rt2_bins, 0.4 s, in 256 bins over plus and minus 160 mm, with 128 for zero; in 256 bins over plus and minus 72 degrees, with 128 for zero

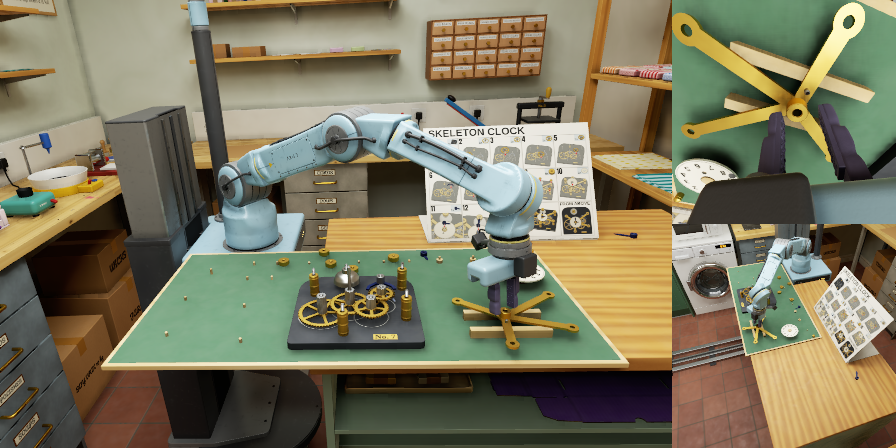R 620 -452 54, 7 -12 -99, -86 -50 0, 30. Base. Camera 364 -1122 482, -6 92 -38, 100 4 -5

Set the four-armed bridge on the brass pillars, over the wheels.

0 127 128 122 128 128 128 149 128 128 128
